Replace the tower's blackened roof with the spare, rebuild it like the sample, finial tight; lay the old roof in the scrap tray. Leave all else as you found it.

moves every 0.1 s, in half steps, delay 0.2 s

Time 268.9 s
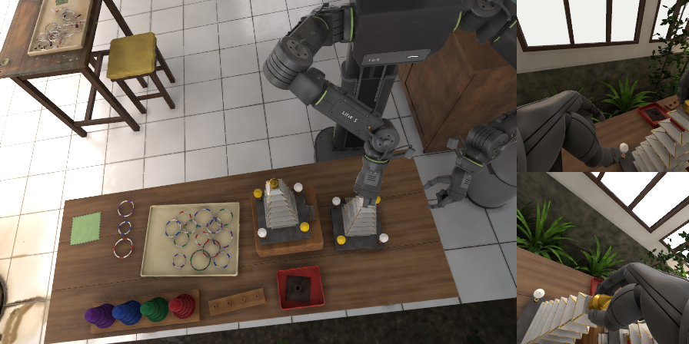C564 R549733341500600501460501408018t514524604i520555605m506555604r491536547l482535543e497655398 L590736340436577498497500600028t512489604i512433605m505464562r492466555l482467550e681709406

R498496504499604502500t500503500i500499500m500499500
R498498504499560502500t501500500i500501500m501501500
Rt501499500i500502500m500501500e528502497
R498498504500500500500t501498500i500502500m500502500
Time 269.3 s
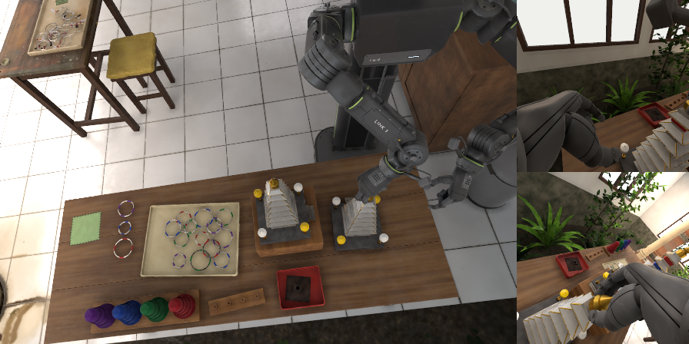C564 R549733341500600500410500457020t513523605i520555605m505556605r491536547l482535543e518652394 L590736340436577498497500600028t512489604i512433605m505464562r492466555l482467550e681709406

R498498504498456499500t501498500i500502500m500502500
R499498502500412500500t500496500i500504500m500504500r500500501l500499501
R498500504500374500500i500504500r500499504
R498500504501358498500t499497500m500503500r500499503l500498504e363522521
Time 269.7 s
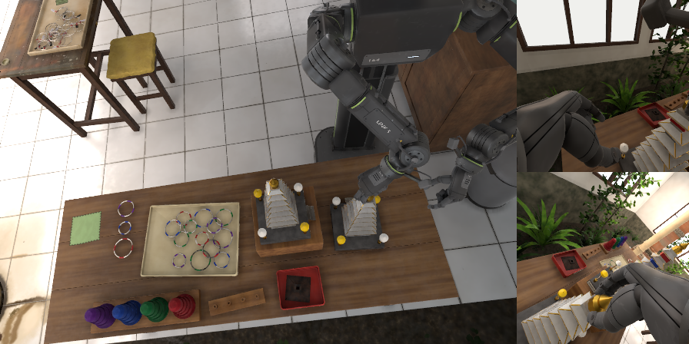C564 R549733341500600500409500458024t514521605i520557605m506557605r491536547l482535543e520652394 L590736340436577498497500600028t512489604i512433605m505464562r492466555l482467550e681709406

R499500506501352498500r500499506l500499503e331566519
R497498505499350497500r500499504l501498503e330584525
R495496502496350498500r500499504l501500504e353586533
R495498502496352498500r500500502
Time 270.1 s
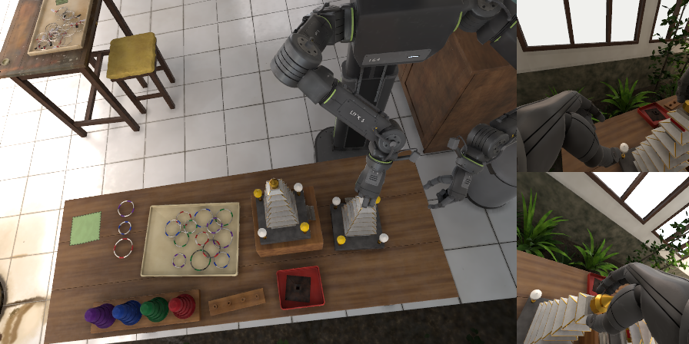C564 R550733341500600502469502405031t513517605i520561605m506561605r491534553l482533546e502653398 L590736340436577498497500600028t512489604i512433605m505464562r492466555l482467550e681709406

R497498501498356499500e419562529
R500496500497364497500l500500501
R499496497497366497500e463590499
R499496497498364495500
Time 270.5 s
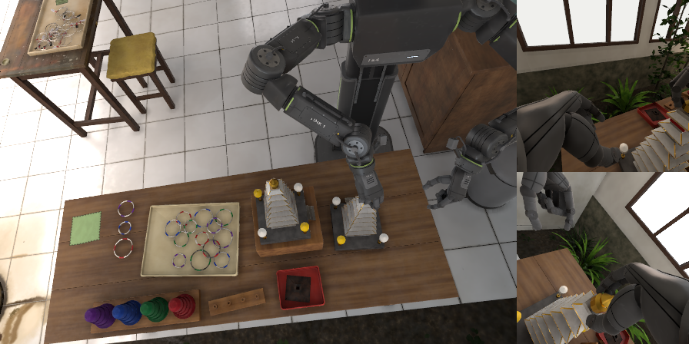C564 R549733342498600502548503412032t513517605i520561605m506561605r491534555l482533550e482664403 L590736340436577498497500600028t512489604i512433605m505464562r492466555l482467550e681709406

R498498499500358496500
R499498502501354494500t499502500i500499500e549578452
R503496503501364494500t499506500i500495500m500496501
R505496504501386494500e576528449
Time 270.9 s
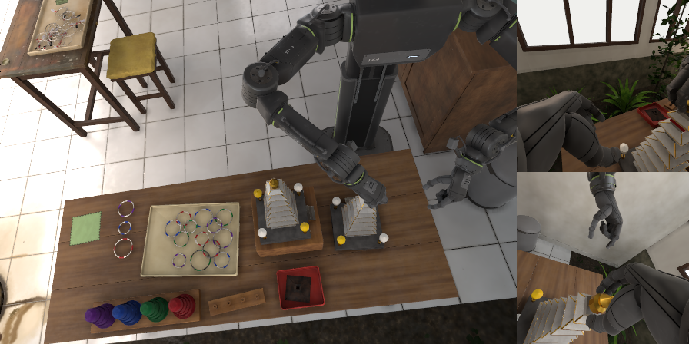C564 R549733341497600501595503468032t513517605i520561605m506561605r491534555l482533550e478678402 L590736340436577498497500600028t512489604i512433605m505464562r492466555l482467550e681709406

R505496504500406496500t500506500i500495500m500495500e575508457
R504500506501418498500t500502499i500499499m500498499e581474462
R500498504498438499500t501507498i500497499m500497499r500500499l500500499e571456471
R499498502497462501500t501512496i499495498m499496498r500500497l500500498
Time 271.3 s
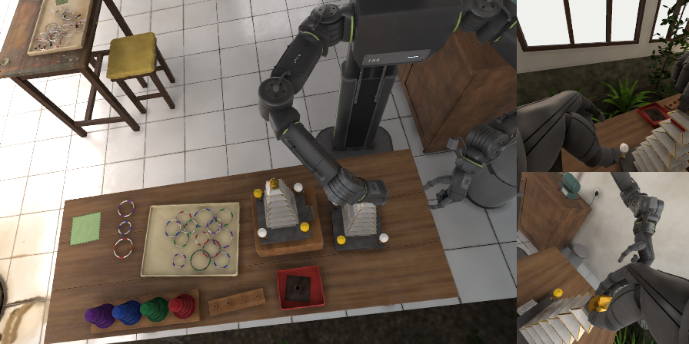C564 R549733341500600501595499531022t513522605i520556605m506557605r491534555l482533550e488684395 L590736340436577498497500600028t512489604i512433605m505464562r492466555l482467550e681709406

Rt501515496i499495499m499495498l501500498
Rl501500498
Ri500495499r500500498l501500498
Rt499512497r500500498
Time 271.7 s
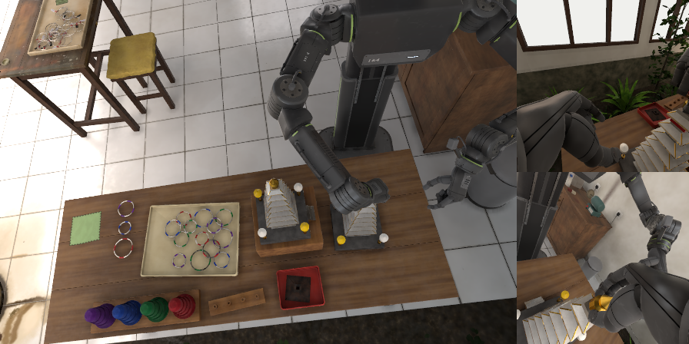C564 R549733341501600500586499551018t514524604i519554605m505555604r492534553l482533548e496679391 L590736340436577498497500600028t512489604i512433605m505464562r492466555l482467550e681709406

R501496503499512502500r500500498l500500498
R501498503499550502500r500500498l500500498e466482517
R501498503499594502500
R501498503500628500500r500501498l500501498e415468551
